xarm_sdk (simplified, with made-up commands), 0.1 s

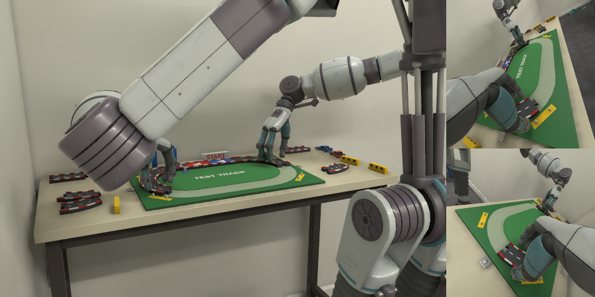R 600 -19 34, -3 4 -100, -42 91 5, 58, tips 21 17 153, 30 96 154, 6 96 155. L 477 420 35, 1 -4 -100, -54 84 -4, 59, tips 22 -16 153, 30 -95 155, 6 -96 155. Base. Camera -653 627 418, 91 -33 -25, -34 -94 -1
right.set_servo_cartesian([600.1, -19.3, 34.5, 177.3, -0.8, -155.0])
right.set_gripper_position(417)
right.move_thumb(20.6, 16.9, 153.1)
right.move_index(30.0, 95.6, 154.5)
right.move_middle(5.8, 95.8, 154.7)
left.set_servo_cartesian([477.0, 420.2, 35.4, -177.7, -1.1, -147.2])
left.set_gripper_position(419)
left.move_thumb(21.5, -16.3, 153.1)
left.move_index(29.9, -94.7, 154.9)
left.move_middle(5.8, -96.0, 154.5)
base.move(0.0, 0.0, 0.0)

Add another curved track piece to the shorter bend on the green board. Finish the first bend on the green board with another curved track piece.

right.set_servo_cartesian([585.4, -38.4, 61.5, 177.9, -1.0, -165.5])
right.set_gripper_position(468)
right.move_thumb(21.6, 13.9, 153.1)
right.move_index(30.0, 100.6, 154.5)
right.move_middle(5.8, 101.8, 154.7)
left.set_servo_cartesian([471.9, 449.7, 61.4, -178.2, -1.2, -138.7])
left.set_gripper_position(482)
left.move_thumb(21.5, -12.3, 153.1)
left.move_index(29.9, -101.7, 154.9)
left.move_middle(5.8, -102.0, 154.6)
base.move(0.0, 0.2, 0.0)
